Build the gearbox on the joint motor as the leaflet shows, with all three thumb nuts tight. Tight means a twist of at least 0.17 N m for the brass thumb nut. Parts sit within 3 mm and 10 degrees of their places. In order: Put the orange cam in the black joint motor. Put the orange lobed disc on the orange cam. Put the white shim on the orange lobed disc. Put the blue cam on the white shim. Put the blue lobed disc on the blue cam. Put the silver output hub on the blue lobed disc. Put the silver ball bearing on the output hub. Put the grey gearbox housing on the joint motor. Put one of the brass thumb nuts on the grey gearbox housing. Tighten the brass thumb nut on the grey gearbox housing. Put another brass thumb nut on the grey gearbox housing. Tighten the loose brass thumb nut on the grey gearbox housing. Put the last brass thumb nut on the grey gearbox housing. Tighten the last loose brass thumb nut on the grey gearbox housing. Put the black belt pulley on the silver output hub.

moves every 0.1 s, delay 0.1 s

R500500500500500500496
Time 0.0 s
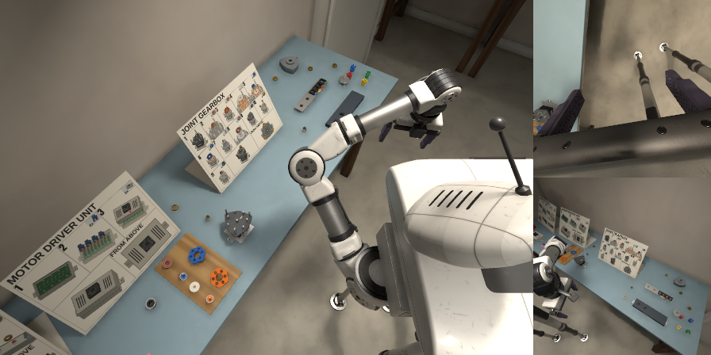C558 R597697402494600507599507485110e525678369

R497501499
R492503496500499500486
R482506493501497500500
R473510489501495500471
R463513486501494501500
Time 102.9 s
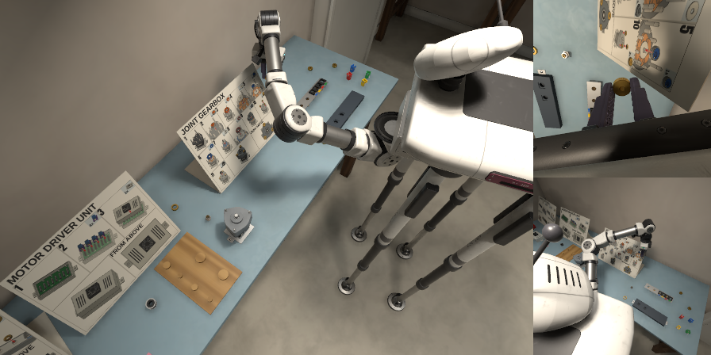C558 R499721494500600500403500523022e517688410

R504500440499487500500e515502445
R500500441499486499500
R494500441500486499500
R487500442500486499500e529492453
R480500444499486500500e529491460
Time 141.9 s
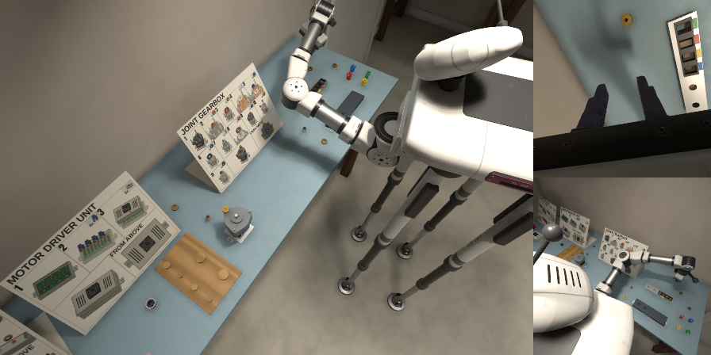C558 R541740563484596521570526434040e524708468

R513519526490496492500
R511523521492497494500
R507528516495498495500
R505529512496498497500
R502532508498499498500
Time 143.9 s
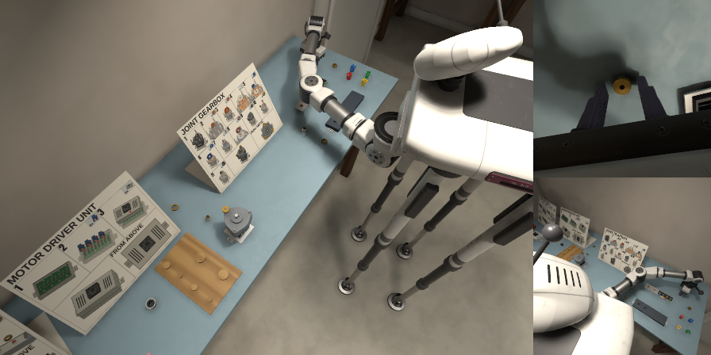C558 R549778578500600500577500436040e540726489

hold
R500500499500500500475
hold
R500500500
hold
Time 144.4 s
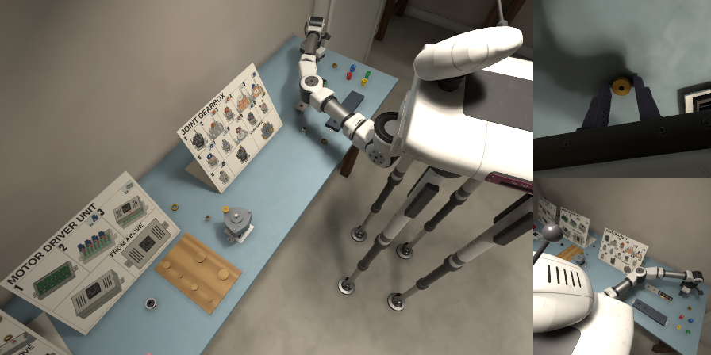C558 R549778578500600499577499436024e540726489

hold
hold
hold
R500500500500500500490
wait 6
R500494500
R500488500
R500478500
R500471500
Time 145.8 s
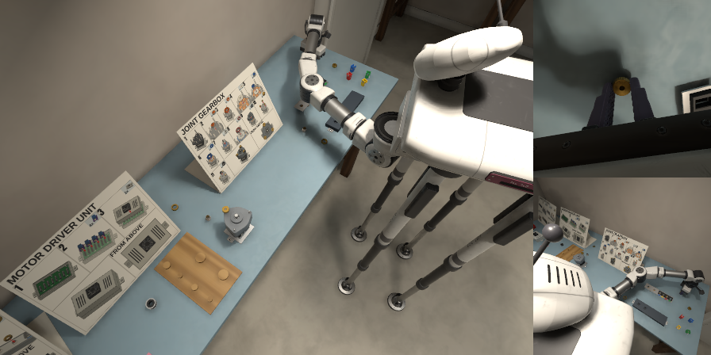C558 R549775578500600499577499436022e541725489

R500466500
R501468500
R500475500
R500484500
R500492500
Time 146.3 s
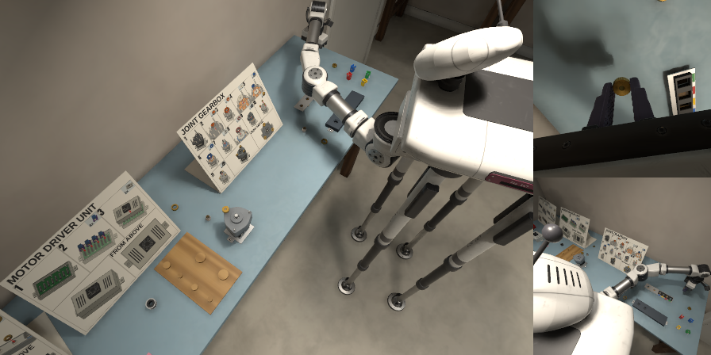C558 R549761578500600499577499436022e542718490

hold
hold
hold
R497497494503495502500
R493492486507489504500
R487485475513481506500
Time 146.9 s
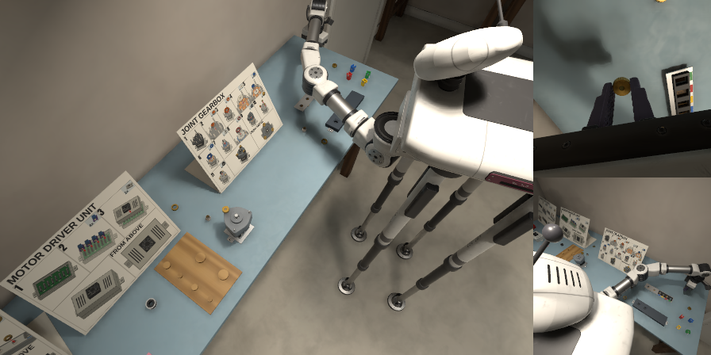C558 R549759577498600501580502440022e538716486

R483479466517475506500e454496448
R481475459521471506500e454496439
R480473456524469504500e460498438
R480472455526469502500e466499436
R480472455527470501500e472502436
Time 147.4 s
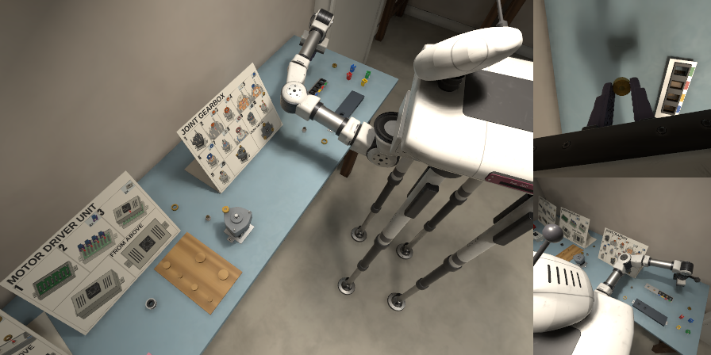C558 R540747558480593531596525487022e517714456

R480472454528471499500e478507438
R480472454528472496500
R479475453527473494500
R479478451524474492500
R479483449521474490500
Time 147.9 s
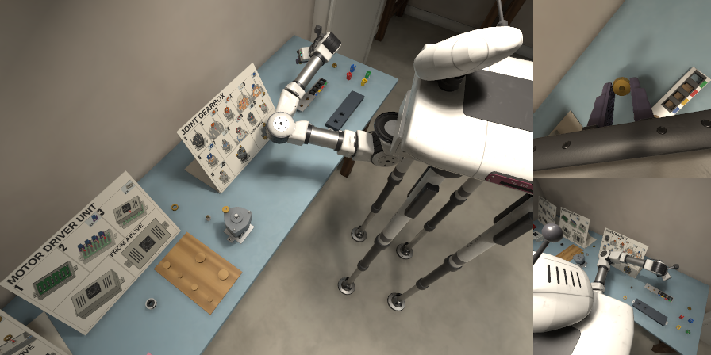C558 R531735537462574555590515541022e509719431

R478487447518474488500
R478492446514474487500
R478495445511474486500
R478498444508473486500e507501455
R478500443506473486500
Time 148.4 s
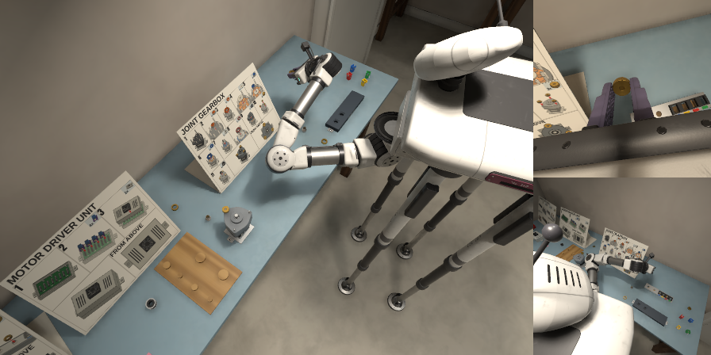C558 R520728506449566556558479578022e510728401

R478501442506472487500
R478502442507472488500e523474439
R478502442507471489500e530461432
R479500441507471490500e532472439
R480501443509472492500e530495452
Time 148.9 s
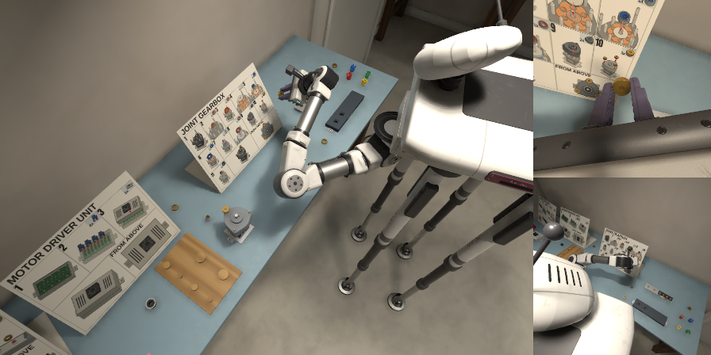C558 R510728477440571537509460591022e522719373

R478501443509472493500e535492453
R479500442510471495500e536495457
R479499441510471497500e535501463
R479500442511471498500e540497463
R479499442512471499500e541499465
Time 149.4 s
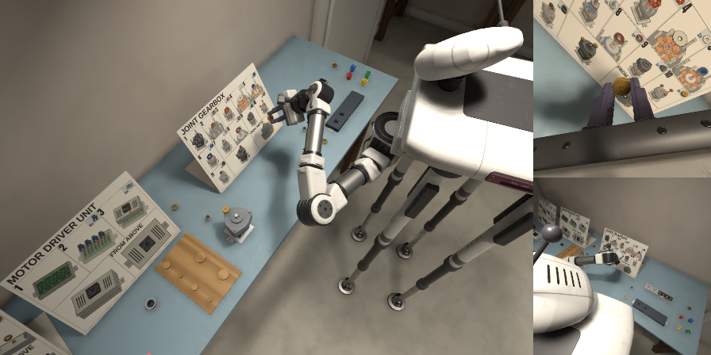C558 R499729447433572517462446575022e540718351

R480499442512472500500
R480501443513473500500
R480502443514473498500
R481503443515473495500
R482504443516473492500e522513487
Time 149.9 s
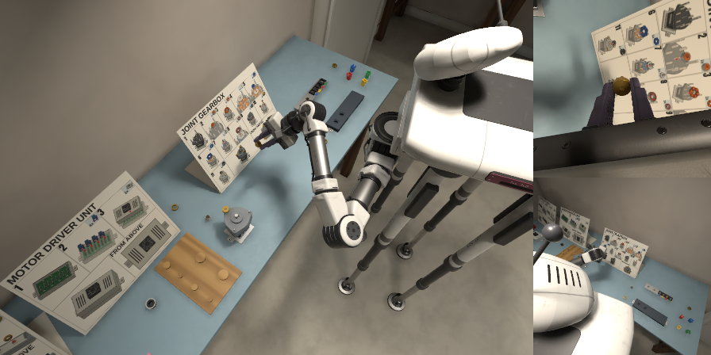C558 R490729421430571502435435539022e554724341

R483506444517473489500
R484507445518472486500
R485509446518472483500
R485510446517471480500
R486510446515470478500
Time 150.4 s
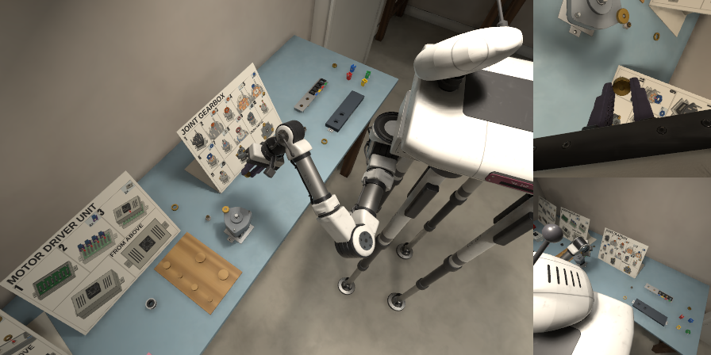C558 R481733390451587495416451477022e562729337

R487509446513469477500
R487508447510469478500e512430501
R488508452507471480500e519404506
R491507455504473483500e508423513
R493514467503480488500e492471512
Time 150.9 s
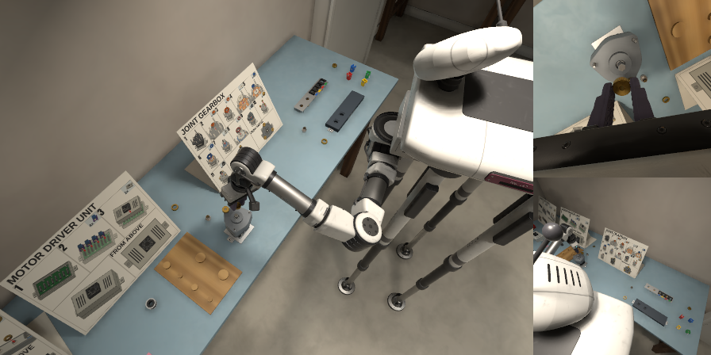C558 R476737364490599498431491429022e564702340

R494522480501488491500e488499506
R497525489500493495500e493510500
R499524495e497510498
R500516499e499506498
R500506500e500503499
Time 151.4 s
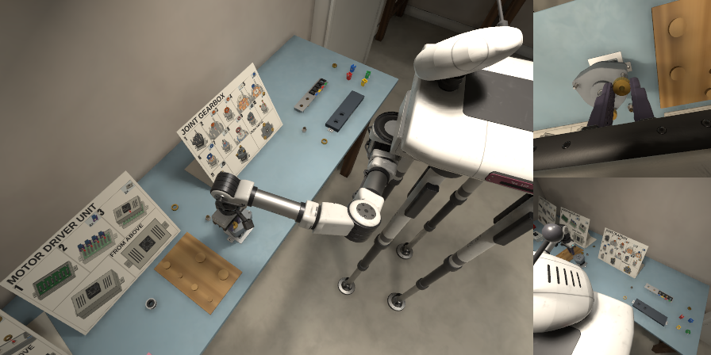C558 R474747356501600499443500418022e560703341

R500500500500500500500
hold
R500501500
R499505500
R499510500
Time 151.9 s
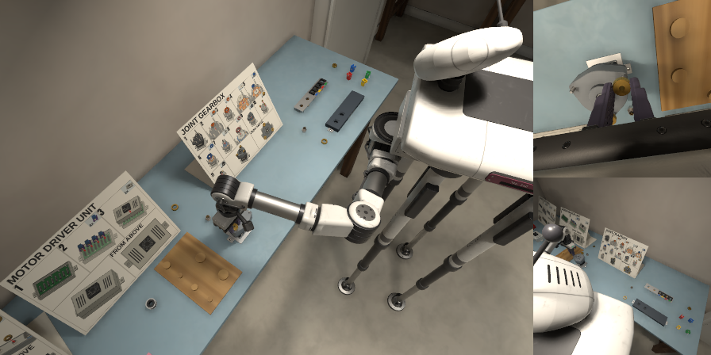C558 R474749356501600499443500418022e560704341

R499512500
R500511500
R500506500
hold
hold
R500503500500522500500
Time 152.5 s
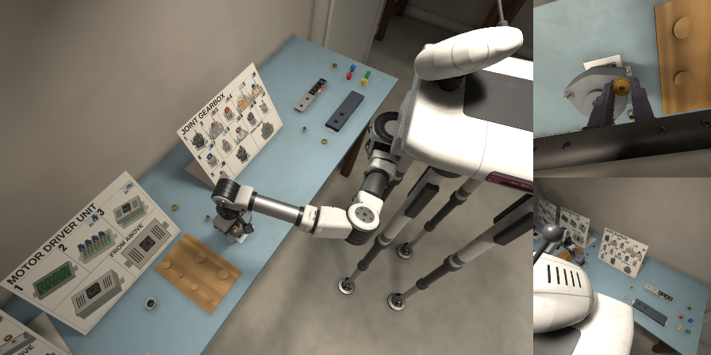C558 R473753356501600499443500418022e560706341

R500503500500544499500
R500503500500555499500
R500503500500556499500
R500502499500557499500
R500502499500557499500
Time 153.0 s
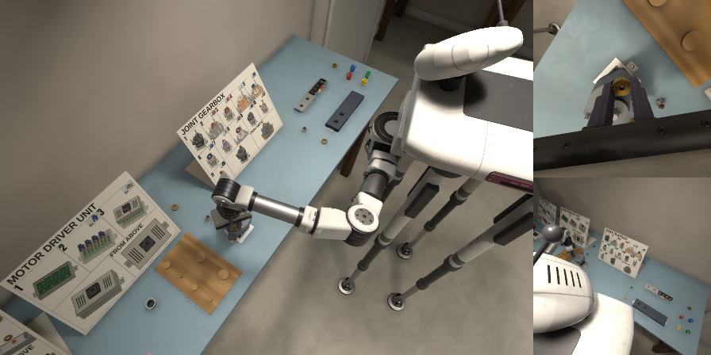C558 R473753356501600499402501481022e560708340

R500502499500556499500
R499502499500556499500
R499502499500557499500
R499502500500557499500
R499502500499557499500e500496501
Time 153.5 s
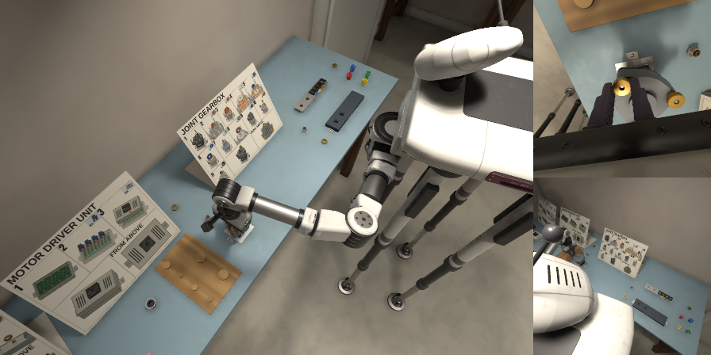C558 R474753356501600500430501571022e560711340

R499502500499556499500
R499502500500556499500
R499502500500557499500
R499502500500557499500
R499502500500557499500
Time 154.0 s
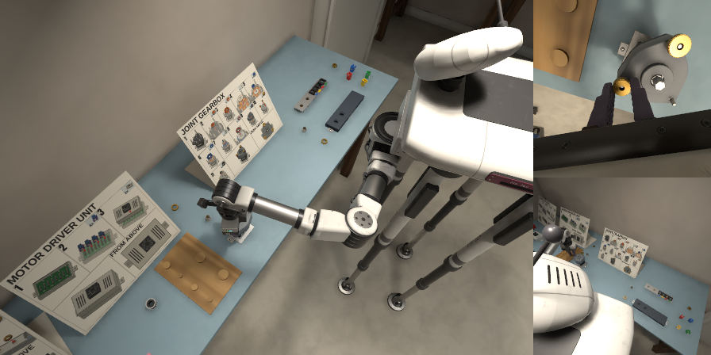C558 R474753356501600499511501599022e560711340

R499502500500557499500
R499502501500557499500e501492501
R499502501501556499500
R499502501501556499500
R499502501501557499500
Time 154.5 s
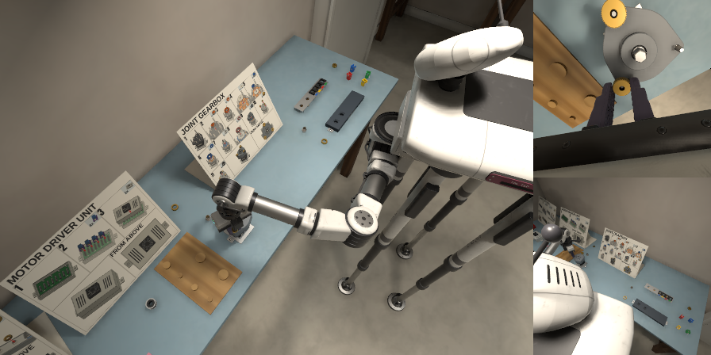C558 R474753356501600498589500546022e560709340

R499502501500557499500
R499502501500556499500
R500502501500556498500
R500502501500557498500e499492502
R500502501500557498500
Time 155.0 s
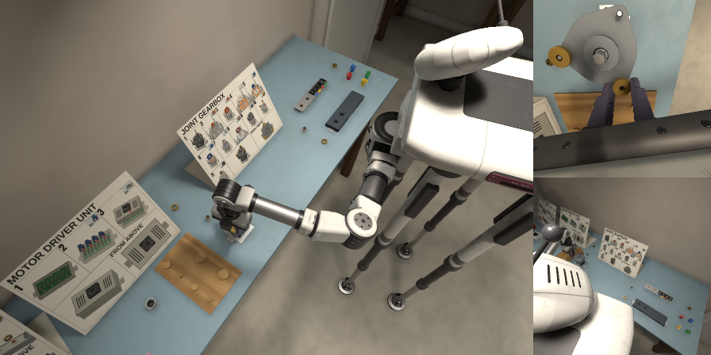C558 R473753356501600499582499443022e560711340

R500502501500556499500
R500502501500552498514
R500502501500535499507
hold
hold
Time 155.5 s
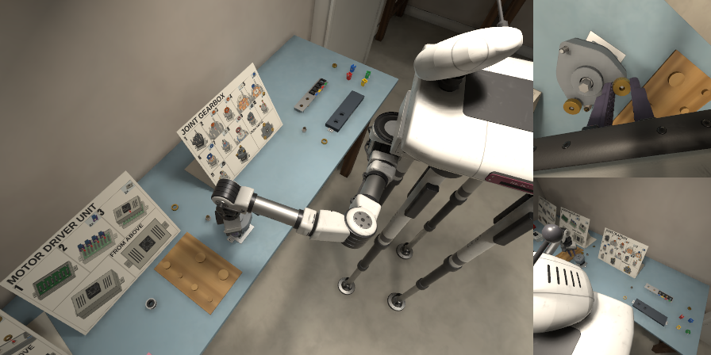C558 R473753356501600499517499401022e560711340

hold
R500500500
R500500500500496500500
R500500500500477500500
R500500500499456500500
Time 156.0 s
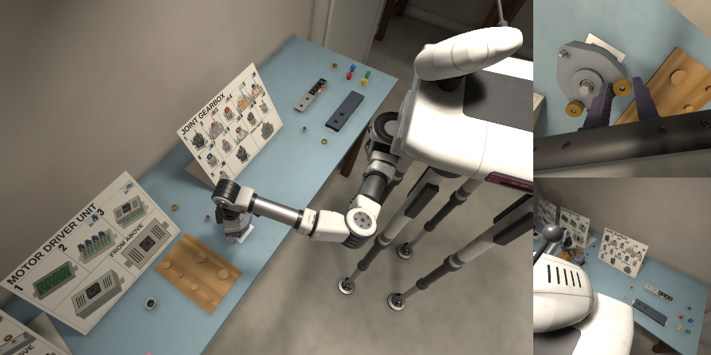C558 R473754356501600499521499402029e560711340

R500500500499444501500
R500500500500441501500
R500500499500441501500
R500500499500441501500
R500500500500441501500
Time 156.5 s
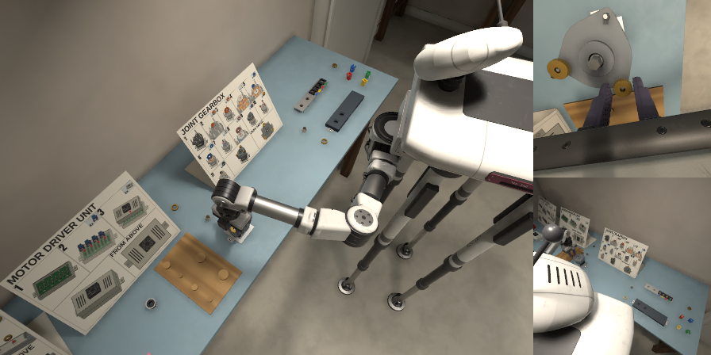C558 R473754356501600499593498463029e560708340

R500500500500441501500
R500500500500441501500
R500500500500441501500
R500500500500441501500
R500499500500441501500
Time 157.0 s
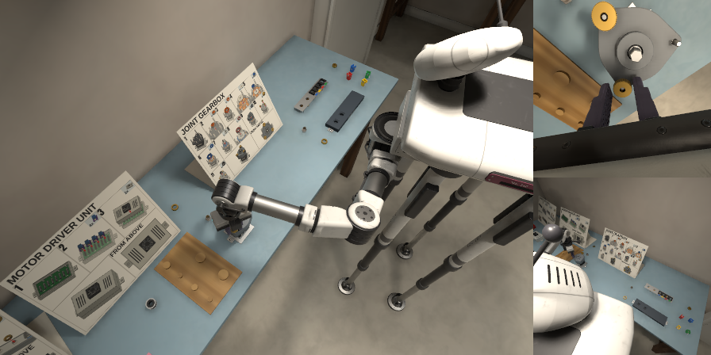C558 R473754356501600499585499553029e561705341

R500500500500441501500
R500500500500441501500
R500500501500441501500
R500500500500441501500
R500500500500441501500e501485505
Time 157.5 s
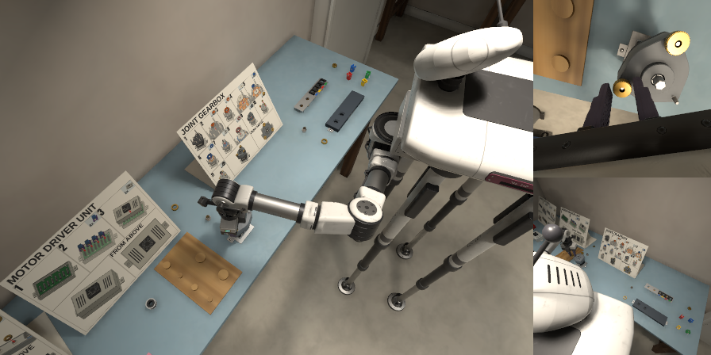C558 R473754356501600499487501599029e562699342

R500500500500441501500e500488504
R500499500500441501500e500499500
R500500500500441501500
R500501500500441500500
R500500500500441500500e499501500
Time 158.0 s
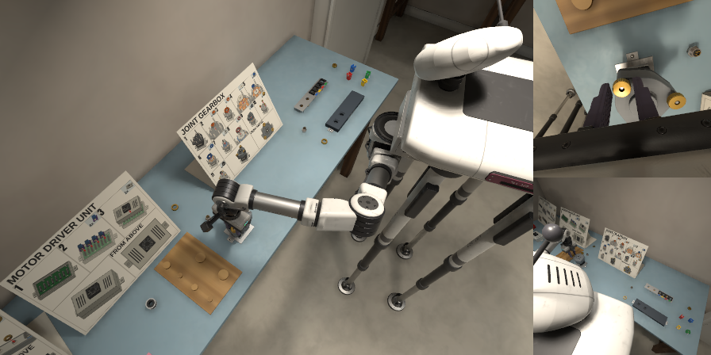C558 R473754356501600499408501539029e562695344

R500499500500441501500
R500500500500441501500e501499500
R500500500499441501500
R499500501500445501500
R500500500500464500500
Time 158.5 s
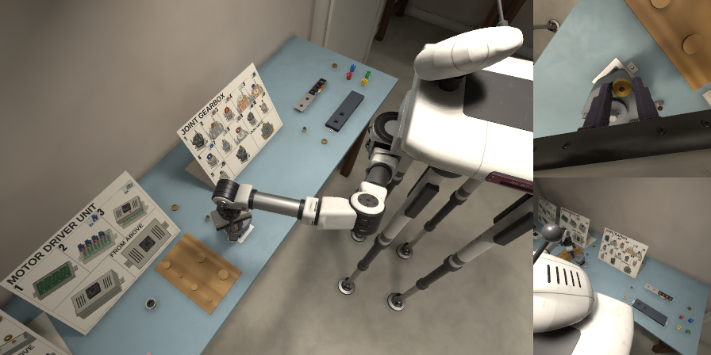C558 R473754356501600499419500441029e562693344

R500500499500485500500
R500500500
R500500500500500500486
hold
hold
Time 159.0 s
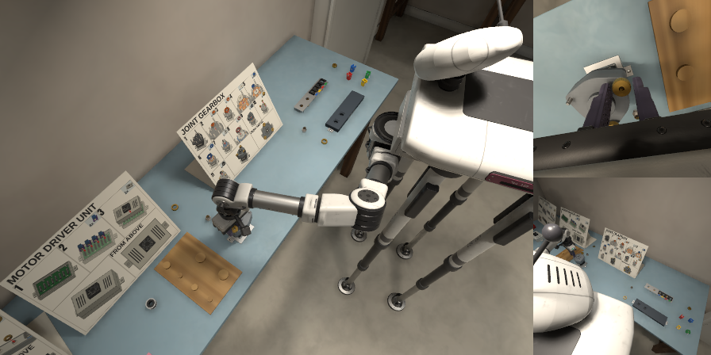C558 R473754356501600499435500424029e562693345

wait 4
R500500500500500500490
hold
hold
R500500500500523500500
R500500500500546499500
R500500500500558499500
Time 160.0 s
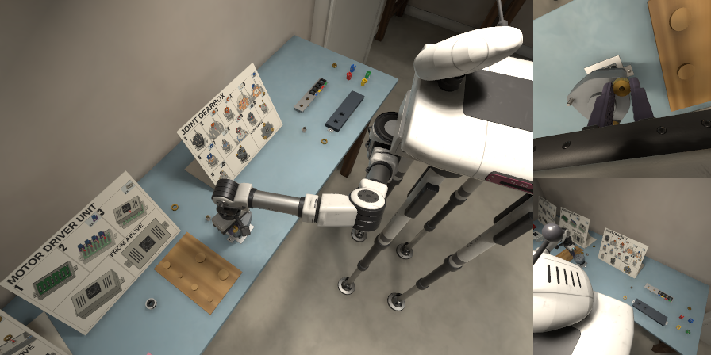C558 R473754356501600499427500432022e562693344

R500500500500559499500
R500500499500559499500
R499500499500559499500
R499500499500559499500
R499500500500559499500
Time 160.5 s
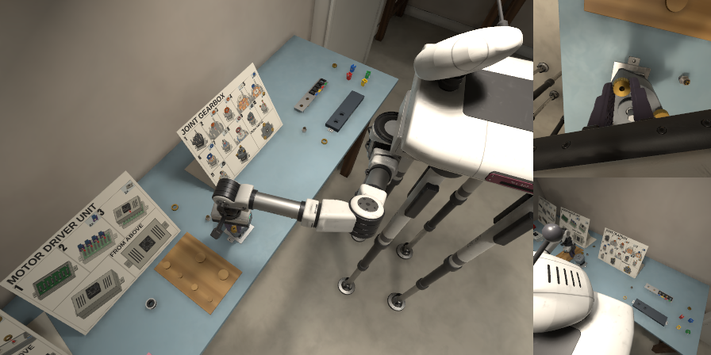C558 R474754356501600499407501537022e562700342

R499500500500559499500
R499500500500559499500
R499500500500559499500
R499500500500559499500
R499500500500560499500
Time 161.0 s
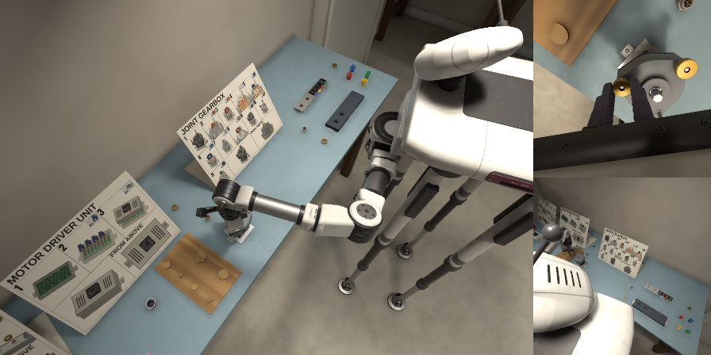C558 R474754356501600499485501599022e561704341

R498500500500560499500
R499500500500559499500
R499500500500559500500
R499500501501559500500
R499500501501559499500
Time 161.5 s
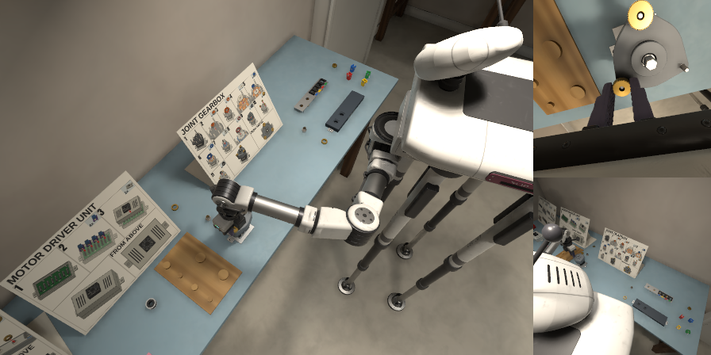C558 R474754356501600499571500571022e560707340

R499500501500559499500
R499500501500559499500
R499500501500559499500
R499500501500559498500
R500500501500559498500e498500501
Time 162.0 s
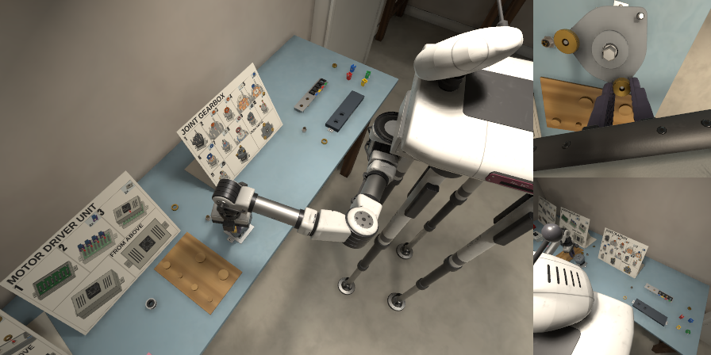C558 R473754356501600499597499475022e560710340

R500500501500559498500e501495501
R500500501500560499500
R500500501500556499514
R500500501500536499507
R500500500500515499500
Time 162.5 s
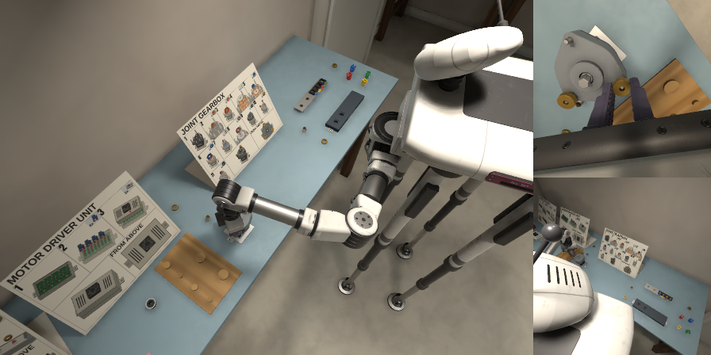C558 R473754356501600499522499402022e560711340

hold
hold
R500500503
R500500501500495500500
R500500500500476500500
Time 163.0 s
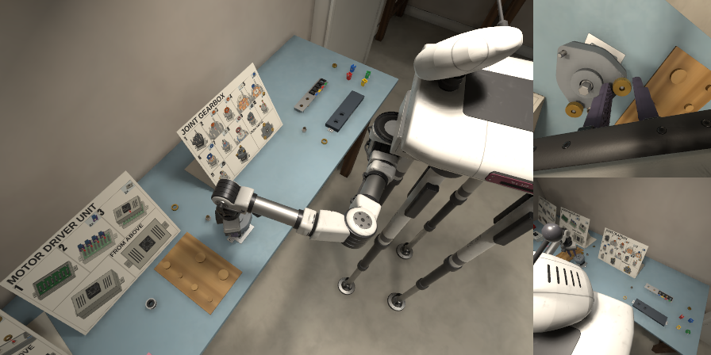C558 R473754356501600499516499401028e560711340

R500500500500456500500
R500500500500444501500
R500500500499441501500
R500500500500441501500
R500500500500441501500
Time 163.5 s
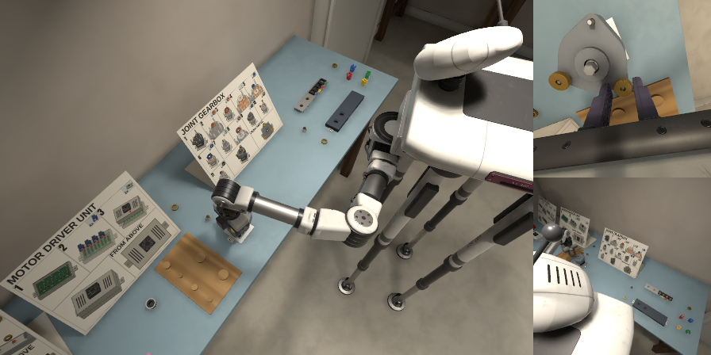C558 R473754356501600499577498436029e560709340

R500500499500441501500
R500499500500441501500
R500500500500441501500
R500500500500441501500
R500500500500441501500
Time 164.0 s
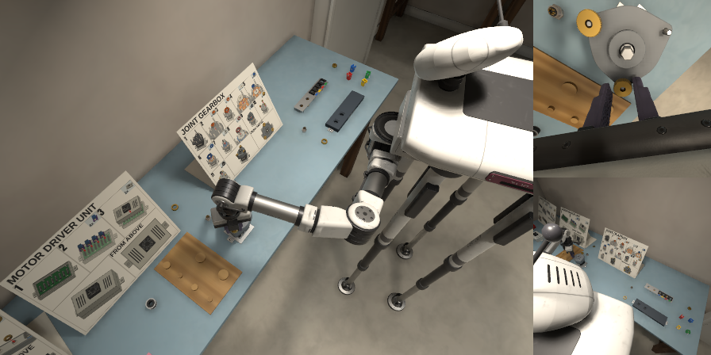C558 R473754356501600499594499534029e561705341

R500500500500441501500
R500500500500441501500
R500500500500441501500
R500500500500441501500
R500500500500441501500
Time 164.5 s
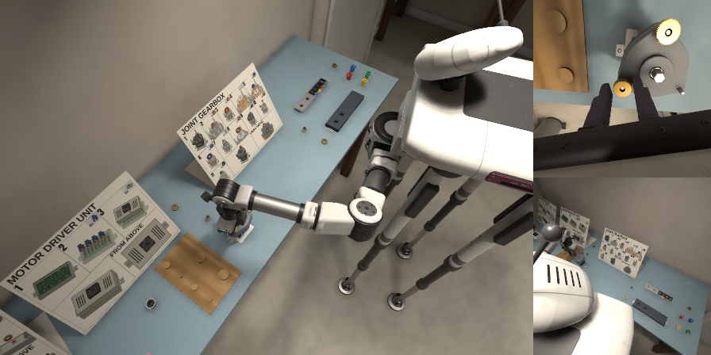C558 R473754356501600499508501600029e561700342

R500499500500441501500
R500500500500441501500
R500500500500441501500e500498501
R500500500500441500500
R500500500500441500500e499499501
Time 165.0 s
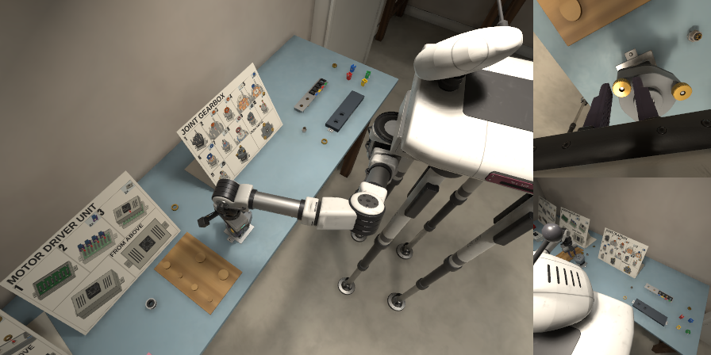C558 R473754356501600499418501557029e562696343

R500500500499441501500e499502499
R500500500499441501500
R500500500500441501500e500498501
R500500500500441501500e500503499
R500500500500445501500
